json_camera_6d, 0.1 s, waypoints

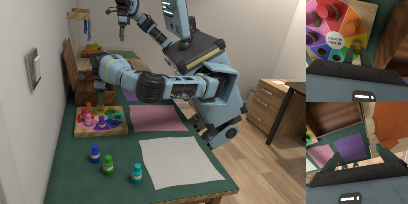R -191 -394 1260, -11 89 44, -19 -46 87, 110. L -258 -2 1020, -11 89 44, -18 -45 87, 21. Base. Camera 551, 11 -89 -44
{"right": {"position": [-0.191, -0.394, 1.260], "rotation": [-0.977, -0.011, -0.214, -0.185, -0.457, 0.870], "gripper": 0.110}, "left": {"position": [-0.258, -0.002, 1.020], "rotation": [-0.978, -0.013, -0.208, -0.179, -0.451, 0.874], "gripper": 0.021}, "base": [0.000, 0.000, 0.000]}

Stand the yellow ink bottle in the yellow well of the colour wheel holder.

{"right": {"position": [-0.191, -0.394, 1.260], "rotation": [-0.977, -0.011, -0.214, -0.185, -0.457, 0.870], "gripper": 0.110}, "left": {"position": [-0.259, 0.001, 1.022], "rotation": [-0.977, -0.009, -0.215, -0.188, -0.451, 0.873], "gripper": 0.015}, "base": [-0.001, 0.000, 0.000]}
